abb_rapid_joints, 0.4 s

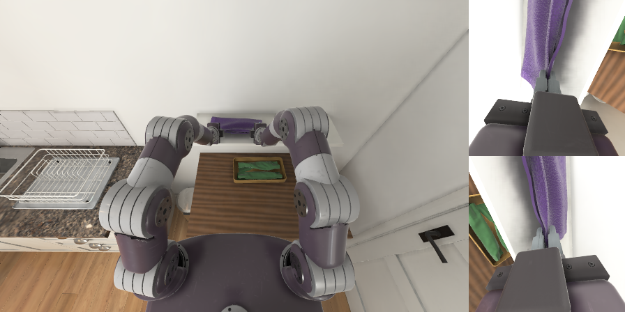R joints -8 37 22 89 -1 -21 -85, 657 -106 401, 79 11 -60, 61 1 79, 11. L joints -10 29 42 72 0 -15 -84, 659 81 399, 78 -14 -61, -62 1 -79, 7. Torso joints 987. Base. Head 0 52. Camera 19 0 1016, 61 0 -79, 0 -100 0
T_ROB_R: MoveAbsJ [-7.9,36.9,22.2,88.9,-0.5,-21.0,-85.4], vmax, fine, tool0;
T_ROB_R: g_MoveTo 11.2;
T_ROB_L: MoveAbsJ [-10.2,28.6,41.7,72.1,-0.4,-14.7,-83.9], vmax, fine, tool0;
T_ROB_L: g_MoveTo 6.5;
Set_torso [987.0];
Set_base [0.0,0.0,0.0];
Set_head [0.0,52.1];

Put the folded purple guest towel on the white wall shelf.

T_ROB_R: MoveAbsJ [-7.9,36.8,22.3,89.3,-0.6,-20.9,-85.3], vmax, fine, tool0;
T_ROB_R: g_MoveTo 8.0;
T_ROB_L: MoveAbsJ [-10.2,28.4,41.8,72.4,-0.7,-14.4,-83.6], vmax, fine, tool0;
T_ROB_L: g_MoveTo 4.3;
Set_base [-0.1,-0.2,0.0];
